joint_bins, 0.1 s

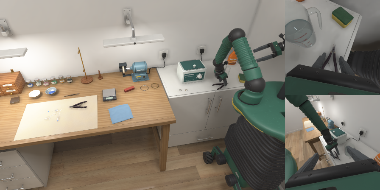R joints 6 -5 -3 141 75 58 47, 393 -32 322, 33 78 -53, 94 -34 8, 110. L joints 11 45 7 114 54 28 47, 475 114 32, 10 -44 -89, -97 -23 0, 52. Torso joints 628. Base. Camera -745 978 1103, 74 -10 -66, -16 -99 -3

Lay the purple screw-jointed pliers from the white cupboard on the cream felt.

128 128 128 128 128 128 128 255 128 131 130 127 130 126 126 120 128 128 128 128
